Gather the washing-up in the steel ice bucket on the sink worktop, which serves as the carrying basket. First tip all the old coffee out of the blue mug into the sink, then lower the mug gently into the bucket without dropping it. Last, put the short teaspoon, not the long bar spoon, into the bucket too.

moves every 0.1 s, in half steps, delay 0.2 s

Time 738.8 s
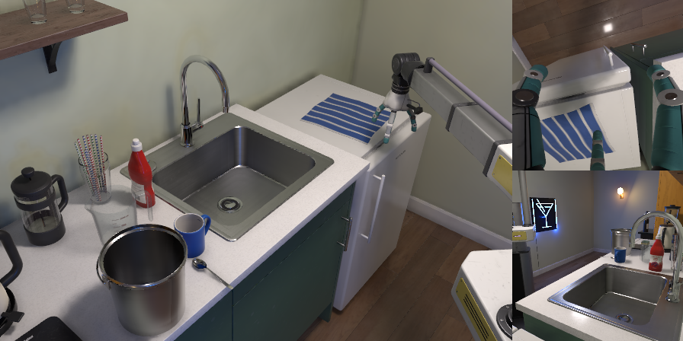C536 R629725621499600499400499492142t500418647i571541647m429541647e634664598

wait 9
R499500498
R492500493504504502500t500504500i497498500m503498500
R482500484510508503500t500507500i494497500m506496500
R467498468519514505500t500510500i491495500m509495500
R450494453527520509500t500511500i491495500m509495500
R436488438532526515500t500509500i491495500m509495500
R425482432533530520500t500507500i497498500m503498500
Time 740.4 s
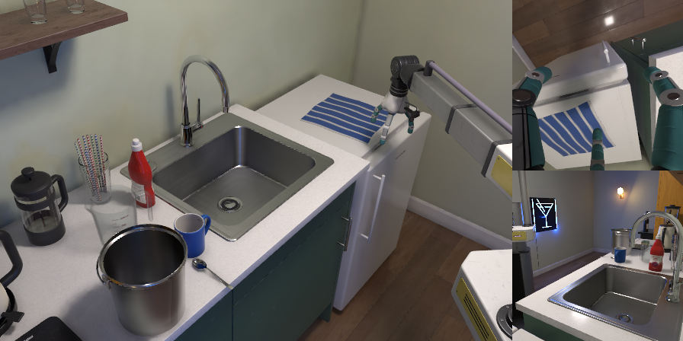C536 R623725617497599510400497500130t500427647i563537647m437536647e630664583

R420476425534532524500t500505500i497498500m503498500
R416470423534532530500t500498500i498499500m502499500
R415466422529530536500t500503501i486492501m514492501
R415464422523528538500t500497500i499499500m501500500
R414462423519526541500t500502499i500500499m500500499
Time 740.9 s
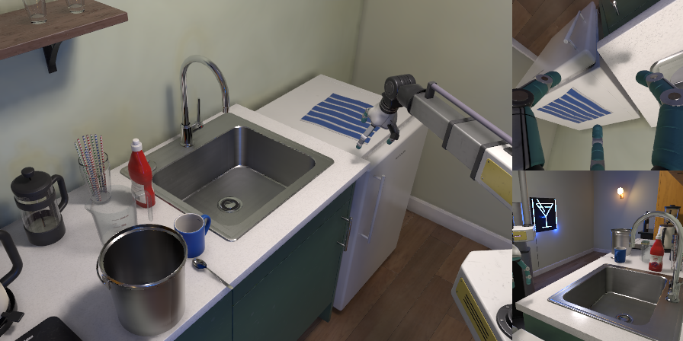C536 R604719600486591539406475522115t500436647i557533647m443533647e622664553

R412462421515524542500t500501499
R412464421509522544500
R414466423505520545500
R414470423498520542500
R411474423492518542500
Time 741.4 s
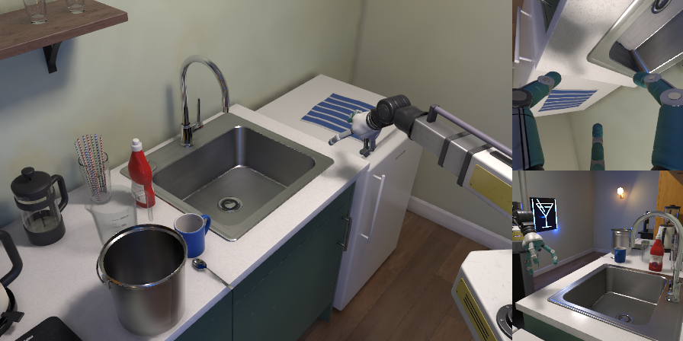C536 R577708577465572559433436538110t500436647i555531646m446531646e611664517

R408482422485516540500
R408492420479516537500
R408498420475514535500
R408500422472514532500
R408500422469516532500
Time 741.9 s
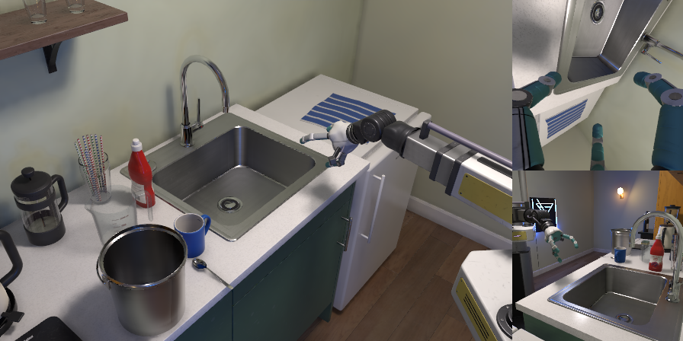C536 R552703555451565558467424556111t500436647i555532646m445532646e598663499

R407500421469516532500
R407500421470514529500
R408500422468514528500
R408500422465516527500
R408500420464516526500
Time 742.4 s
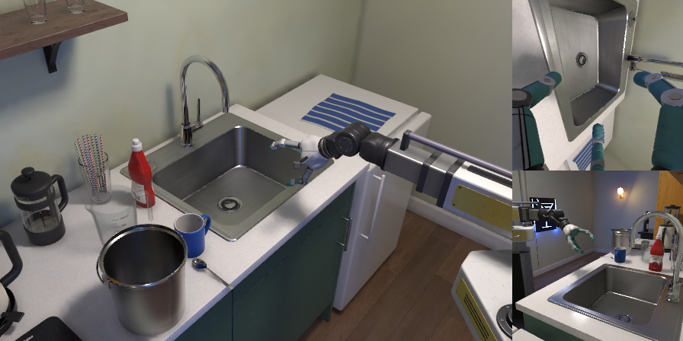C536 R527703533441564548497439579111t500436647i555532646m445531646e581663487

R408500420464516526500
R408500422465518523500
R408500422463518521500
R407500421463518521500
R408500422462518520500
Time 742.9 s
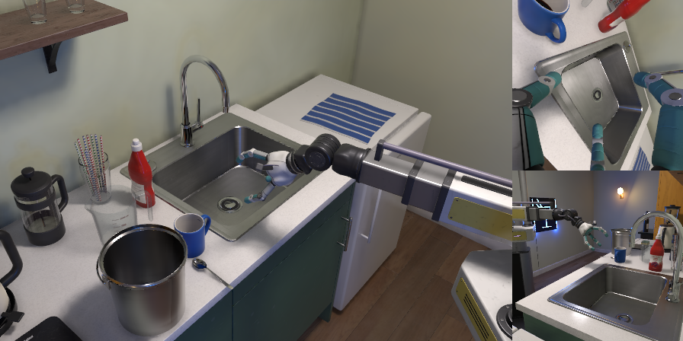C536 R501703511434565537523470593111t500436647i555532646m445531646e562663475

R413500426464516519500
R428500437468514515500
R443498451475512510500
R461498467482508506500
R475498479489504506500
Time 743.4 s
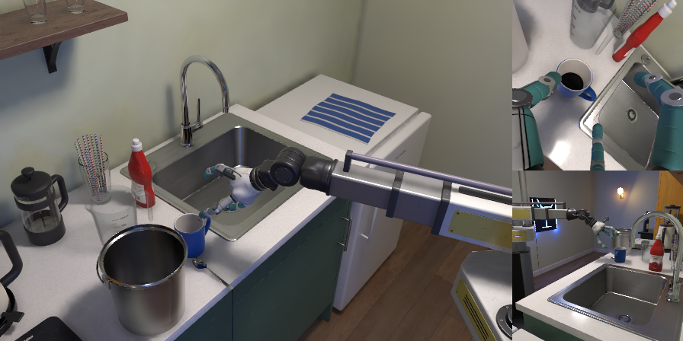C536 R479703491429564528540505592111t500436647i555532646m445531646e545664465

R490500490495502504500
hold
hold
hold
R501496502
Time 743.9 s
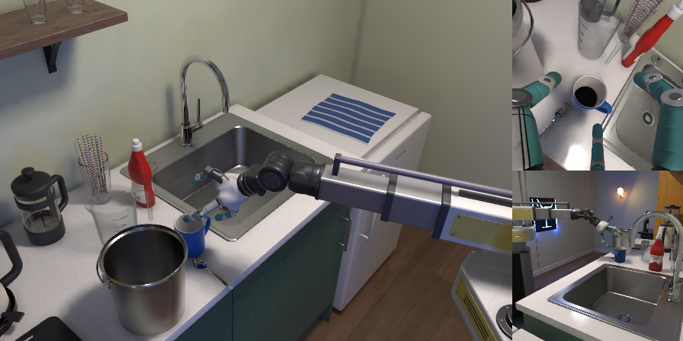C536 R474703487428564525543512590111t500436647i555532646m445531646e542664463

R500490500e500490500
R500486500e500486500
Re500490500
hold
hold
R493514501495500491500
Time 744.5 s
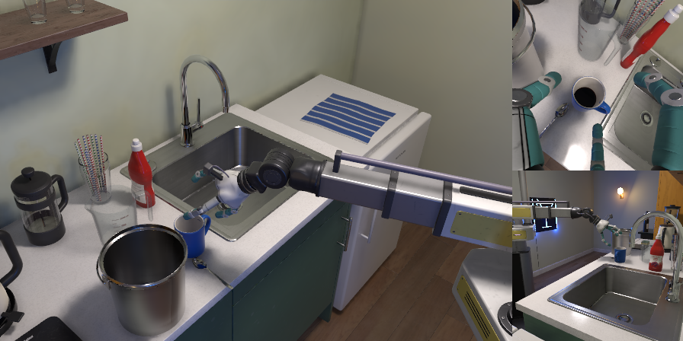C536 R474701487428564525543512590111t500436647i555532646m445531646e542662463

R484528502491500482500
R474544505486500473500
R471552508483500465500
R471554508482500461500
R472548507481500459500
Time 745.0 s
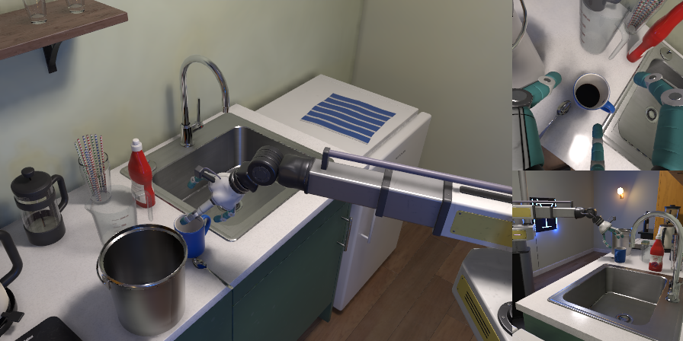C536 R470709487439576520544513589111t500436647i555532646m445531646e529662468

R477540506481500459500
R481534505481500459500
R488526504480500462500
R494520502483500465500
R498512501487500474500
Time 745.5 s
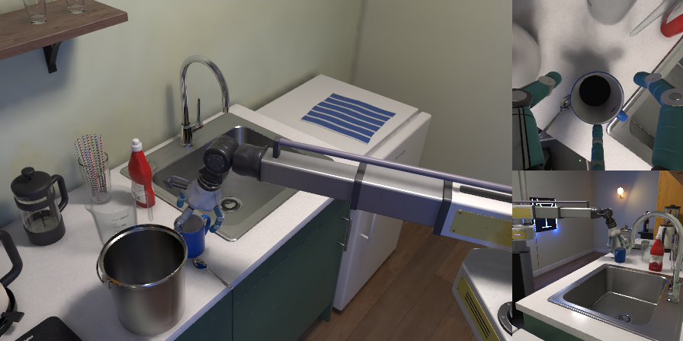C536 R465720488471596504549511587111t500436647i555532646m445531646e504662479

R498504501492500483500
R500500500495500491500
hold
hold
Rt500504500i498499500m502499500
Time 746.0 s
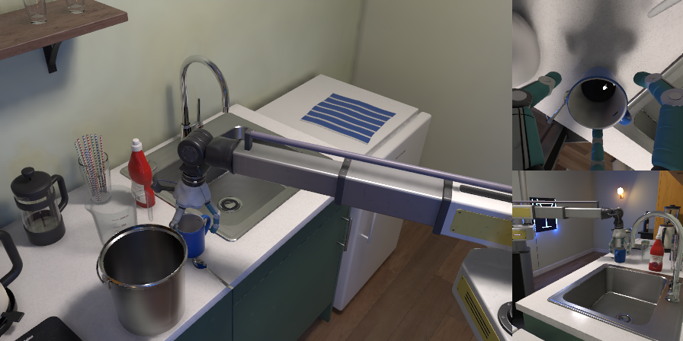C536 R465723488489599496550509586111t500436647i555532646m445532646e495662483

Rt500508500i495497500m505497500
Rt500507500
Rt500503500i495497500m505497500
Ri495497500m505497500
Ri495497500m505497500
Rt500501500i495497500m505497500
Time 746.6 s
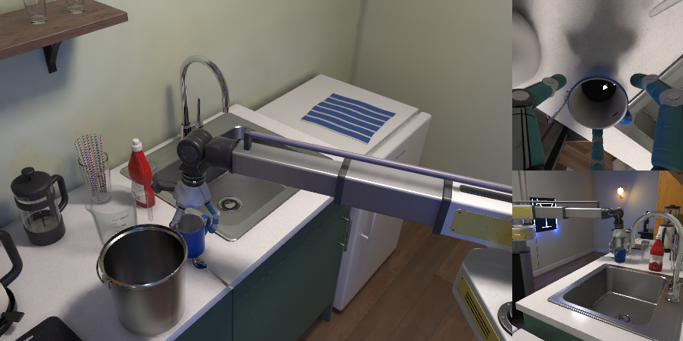C536 R465723488489599496550509586099t500443647i550529646m450529646e495662483

Rt500503500i495497500m505497500
Rt500504500i495497500m505497500
Rt500504500i495497500m505497500
Rt500504500i496497500m504497500
Rt500504500i496497499m500500501
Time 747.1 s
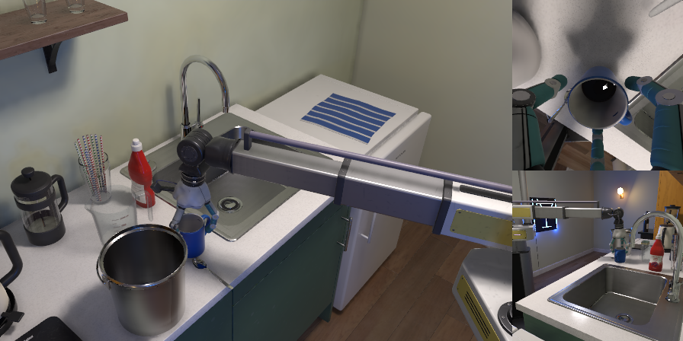C536 R465723488489599496550509586087t500445647i543525646m457525646e495662483

Rt500505500i496498498
Rt500505500i500500501m500501500
Rt500505500i500501501
Rt500505499
Rt500505497
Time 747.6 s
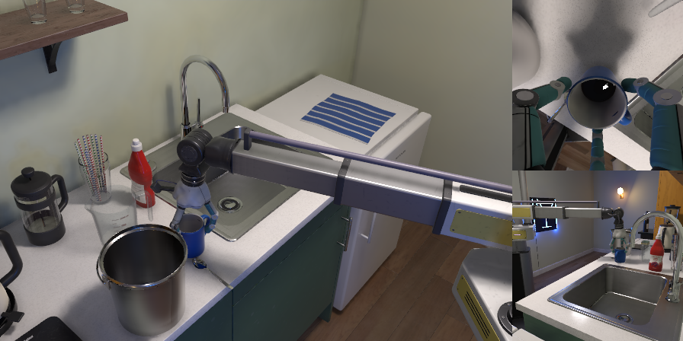C536 R465723488489599496550509586079t500452647i540523646m458524647e495662483

Rt500501500i499499500m501499500
R501500502t500509499i488493498m512492498
Rt500517498i477486494m524486495
Rt500525494i470483489m531482490
hold
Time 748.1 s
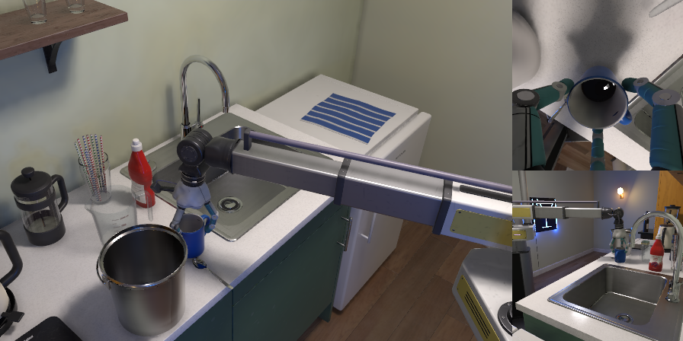C536 R465723488489599496550509586074t500456646i538522646m460523646e495662483

Rm528483491
Ri472483490
hold
R502498499
R502488499e502490499
